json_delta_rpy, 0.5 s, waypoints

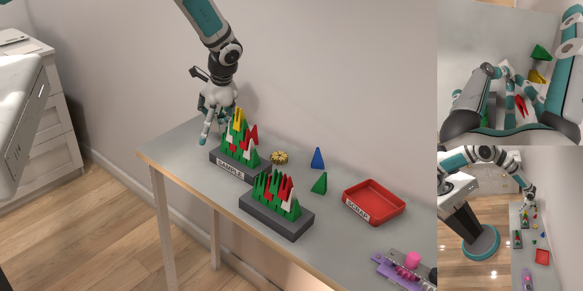R 535 451 66, -5 28 -96, 97 -23 -11, 13, tips 0 -15 146, 107 -35 134, 8 12 146, -8 12 146, -107 -35 135. Base. Camera 352 -503 652, 16 80 -58, 98 -20 -2

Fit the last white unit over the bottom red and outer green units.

{"arm": {"position": {"x": -30.5, "y": -54.2, "z": 80.0}, "rotation": {"roll": -4.4, "pitch": -12.0, "yaw": 18.2}, "grip": 0.00, "thumb": {"thumb_x": 0.0, "thumb_y": 4.5, "thumb_z": -1.9}, "index": {"index_x": -7.9, "index_y": 2.8, "index_z": 6.2}, "middle": {"middle_x": -0.2, "middle_y": -4.3, "middle_z": -1.7}, "ring": {"ring_x": -0.6, "ring_y": -2.2, "ring_z": -0.2}, "little": {"little_x": 3.4, "little_y": 1.2, "little_z": 2.0}}, "base": {"forward": -0.2, "left": 0.2, "turn_left": 0.0}}
